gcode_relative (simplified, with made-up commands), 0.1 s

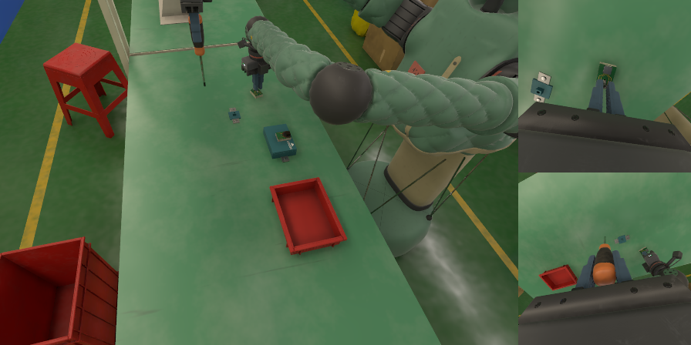R 817 -172 348, 1 -1 -100, -21 -98 0, 29. L 599 -315 45, 0 0 -100, -98 -18 0, 8. Camera 918 559 718, -22 -57 -79, -94 33 2

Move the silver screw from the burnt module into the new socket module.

T1 G91 G1 X0.0 Y-0.1 Z0.0 A0.0 B0.0 C0.0 S0.0
T2 G91 G1 X-0.5 Y-0.8 Z-2.2 A0.0 B0.0 C0.0 S0.0
